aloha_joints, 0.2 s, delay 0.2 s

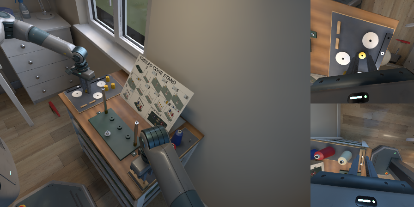R joints 82 55 -85 129 -94 92 -19, 470 -259 132, 0 0 -100, -100 -5 0, 22. L joints 89 65 -111 108 -97 70 70, 530 415 22, 0 0 -100, -42 91 0, 25. Torso joints 660. Base. Camera 269 -418 798, 52 46 -72, 75 -64 13
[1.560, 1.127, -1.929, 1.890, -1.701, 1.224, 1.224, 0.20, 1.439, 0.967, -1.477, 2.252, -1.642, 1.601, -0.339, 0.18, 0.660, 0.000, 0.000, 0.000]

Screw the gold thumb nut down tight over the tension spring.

[1.592, 1.130, -1.911, 1.928, -1.682, 1.267, 1.253, 0.01, 1.439, 0.968, -1.477, 2.253, -1.642, 1.600, -0.339, 0.18, 0.660, 0.000, 0.000, 0.000]
